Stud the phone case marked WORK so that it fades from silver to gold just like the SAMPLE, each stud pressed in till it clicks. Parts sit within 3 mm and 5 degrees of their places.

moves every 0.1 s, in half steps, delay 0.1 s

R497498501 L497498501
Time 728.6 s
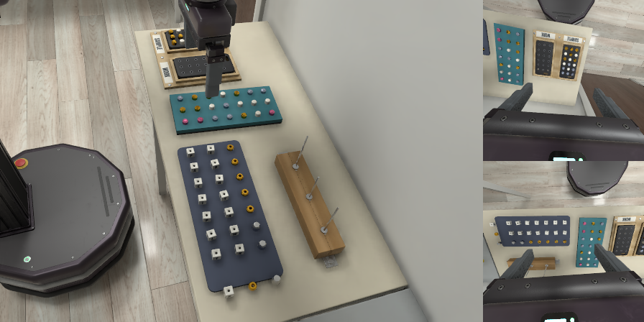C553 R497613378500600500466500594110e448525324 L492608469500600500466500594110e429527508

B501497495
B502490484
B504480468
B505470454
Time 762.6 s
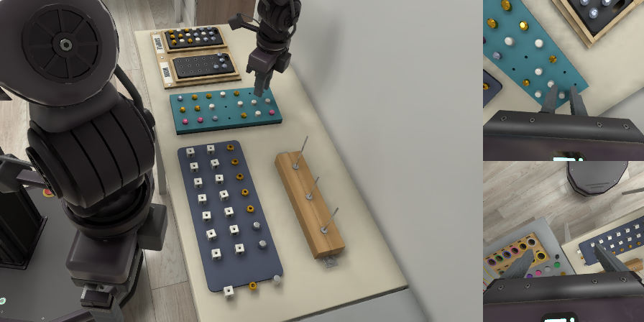C553 R481613293500600500509500600110e414525264 L533665422500600500551500586021e480564464

hold
hold
hold
hold
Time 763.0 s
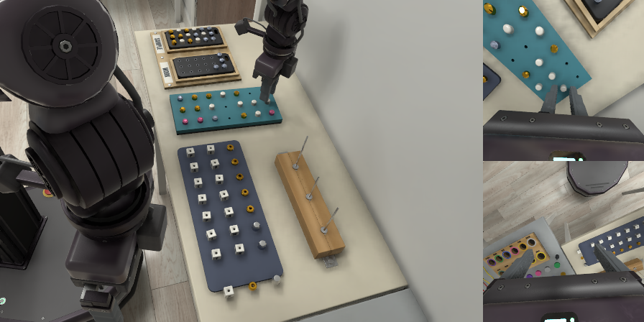C553 R481613293500600500509500600110e414525264 L535665420500600500551500586021e481565462

L499516502
L499530502
L497528503
L497516503
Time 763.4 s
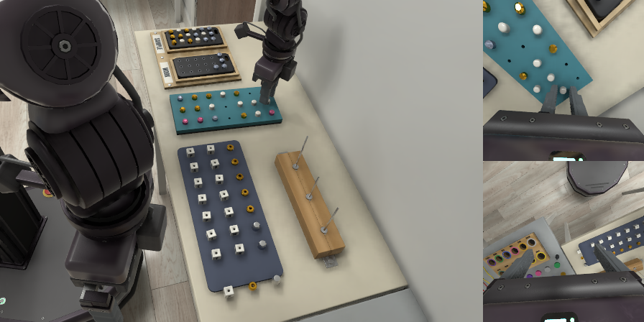C553 R481613293500600500509500600110e414525264 L535668421500600500551500586021e481567461

hold
hold
hold
L497502501500500500479
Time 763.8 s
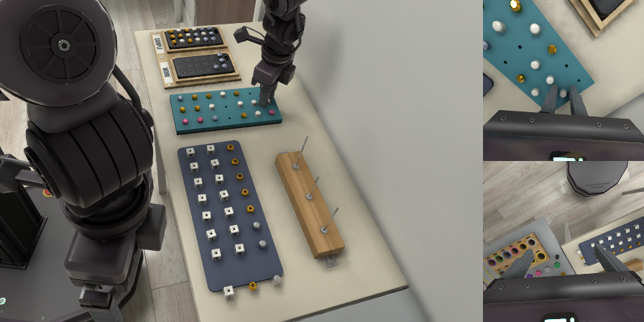C553 R481613293500600500509500600110e414525264 L535670421500600500551500586021e481568461

hold
hold
hold
hold
hold
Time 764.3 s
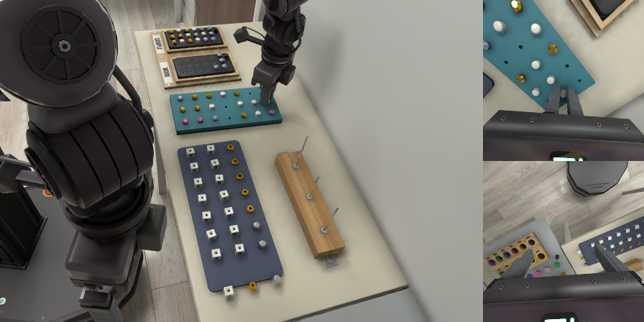C553 R481613293500600500509500600110e414525264 L535670420500600500552500586011e481568460

L499492504
L499474504
L486460514
L462460532
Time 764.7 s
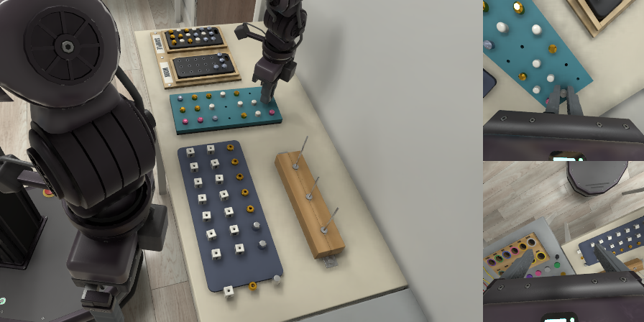C553 R481613293500600500509500600110e414525264 L535668421500600500551500586011e481567461

L443470548500498500500
L432484559e463482574
L430494563499498502500e458490569
L431500561499498502500e452494569
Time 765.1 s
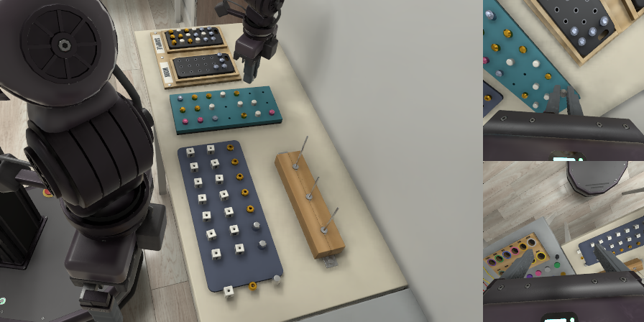C553 R481613293500600500509500600110e414525264 L524662430501600500551499586011e474562476

L429502560499498502500e449500564
L429500560500498500500e443500564
L436504554500498500500
L446504545500496500500
